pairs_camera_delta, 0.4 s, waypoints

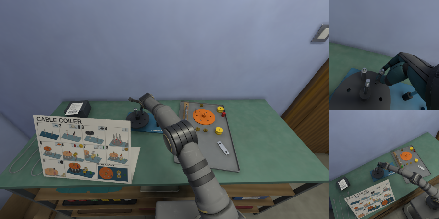R -143 -10 869, -43 56 71, 32 -63 70, 4, tips 13 26 105, 13 49 106, 5 37 56. Base. Camera 676, 0 -74 -68

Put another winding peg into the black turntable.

position x=+0 y=+3 z=+3 rotation rx=+2.3 ry=+0.8 rz=-0.8 grip=-4 thumb thumb_x=+1 thumb_y=+6 thumb_z=-1 index index_x=+1 index_y=-6 index_z=-2 middle middle_x=+0 middle_y=+0 middle_z=+0 | base forward=+0 left=+0 turn_left=+0.0
